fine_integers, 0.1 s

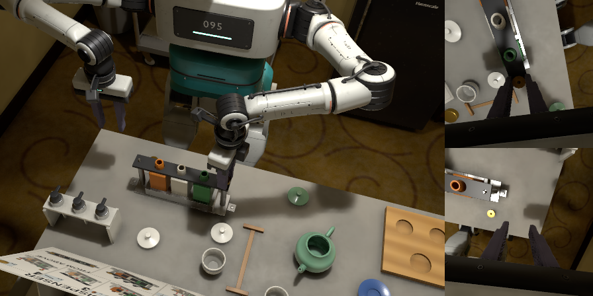R 366 -212 174, 0 -1 -100, 2 -100 1, 42. L 436 106 136, 0 0 -100, -98 22 0, 25. Base. Camera 1049 179 1110, -58 -8 -81, -21 98 5
36613,-21150,17444,31354,364,32,4212,43649,10579,13619,-19634,24491,43,2542,0,0,0

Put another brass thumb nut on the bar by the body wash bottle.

35524,-16074,16544,31371,913,-96,4212,43630,10583,13493,-19631,24513,20,105,1,-1,0
